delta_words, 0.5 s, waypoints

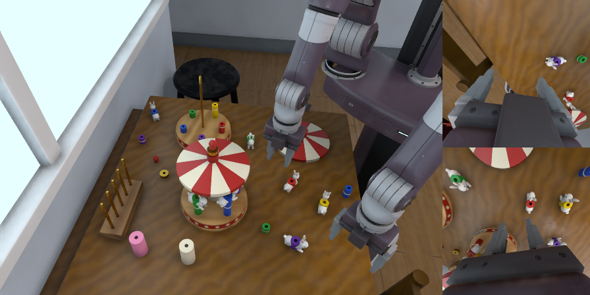R 160 703 620, -1 100 1, 86 1 -51, 41. L 297 702 349, 0 100 0, -68 0 73, 94. Base. Camera 829, 0 73 68, 100 0 0

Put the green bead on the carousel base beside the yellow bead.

R left 35 down 21 near 140 ccw 16 tipright 1 L right 0 B500500500
